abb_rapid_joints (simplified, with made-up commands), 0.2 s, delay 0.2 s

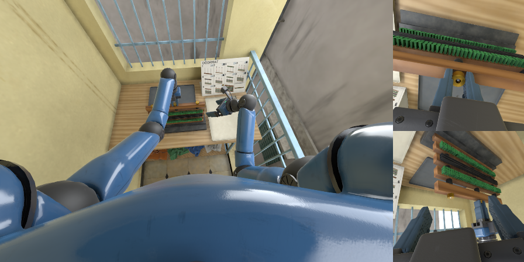R joints 8 5 117 35 -94 135, 535 -151 364, 46 51 -73, -75 66 -1, 94. L joints -13 41 58 0 -99 -167, 652 82 290, 0 0 -100, 0 100 0, 21. Torso joints 843. Base. Camera 93 -6 988, 44 -4 -90, -10 -100 0
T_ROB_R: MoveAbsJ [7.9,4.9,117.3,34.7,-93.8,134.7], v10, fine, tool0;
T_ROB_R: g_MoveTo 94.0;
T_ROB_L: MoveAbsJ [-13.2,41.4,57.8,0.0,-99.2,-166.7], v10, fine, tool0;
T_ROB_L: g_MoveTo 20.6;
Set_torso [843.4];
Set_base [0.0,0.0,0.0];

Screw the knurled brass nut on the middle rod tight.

T_ROB_L: MoveAbsJ [-13.2,41.5,57.7,0.0,-99.2,-166.7], v10, fine, tool0;
T_ROB_L: g_MoveTo 30.6;
Set_base [0.1,0.0,0.0];
